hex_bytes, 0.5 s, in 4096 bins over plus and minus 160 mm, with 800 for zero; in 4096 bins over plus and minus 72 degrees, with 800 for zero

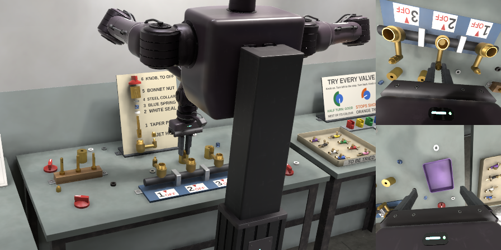R 357 723 1855, 0 100 0, 94 0 34, 110. L 37 801 1620, 0 100 0, -86 0 -51, 15. Base. Camera 896, 2 40 92, 100 -6 0

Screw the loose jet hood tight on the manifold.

8008008008008008000007FB8028028007FDE9DE94800800800
